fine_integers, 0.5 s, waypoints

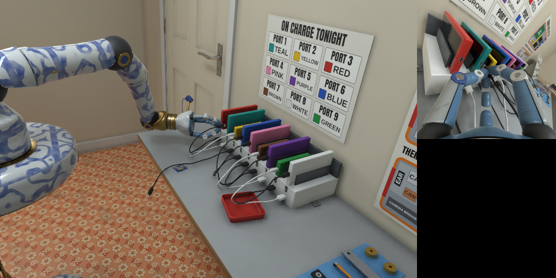R 704 85 880, 80 -60 1, -60 -80 4, 4, tips 0 -5 145, 12 6 146, -10 4 145. Base. Camera 198 -784 1367, 42 77 -47, 89 -46 4
70363,8540,87983,18388,-5660,18368,381,0,-459,14466,1230,619,14552,-1045,443,14533,0,0,0

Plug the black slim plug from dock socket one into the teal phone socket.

71138,8529,88023,18441,-5586,18423,0,0,-263,14369,-559,132,13566,755,43,13533,-1,2,0
